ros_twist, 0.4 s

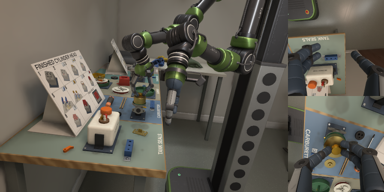R 479 173 119, 7 4 -100, 93 36 8, 18, tips 0 -17 144, 12 18 146, -12 17 146. L 370 502 176, 0 0 -100, 17 99 0, 68, tips 0 43 145, 12 -42 147, -12 -42 147. Base. Camera 443 1056 426, 2 -94 -34, -99 -5 9

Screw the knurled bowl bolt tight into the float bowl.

right_twist: {linear: {x: 0.002, y: -0.002, z: 0.000}, angular: {x: 0.00, y: -0.01, z: 2.11}}
right_gripper: {position: 0.015}
right_thumb: {thumb_x: 0.000, thumb_y: 0.000, thumb_z: 0.000}
right_index: {index_x: 0.000, index_y: 0.000, index_z: 0.000}
right_middle: {middle_x: 0.000, middle_y: 0.000, middle_z: 0.000}
left_twist: {linear: {x: 0.000, y: 0.000, z: 0.000}, angular: {x: 0.00, y: 0.00, z: 0.00}}
left_gripper: {position: 0.069}
left_thumb: {thumb_x: 0.000, thumb_y: 0.000, thumb_z: 0.000}
left_index: {index_x: 0.000, index_y: 0.000, index_z: 0.000}
left_middle: {middle_x: 0.000, middle_y: 0.000, middle_z: 0.000}
cmd_vel: {linear: {x: 0.000, y: 0.000}, angular: {z: 0.000}}
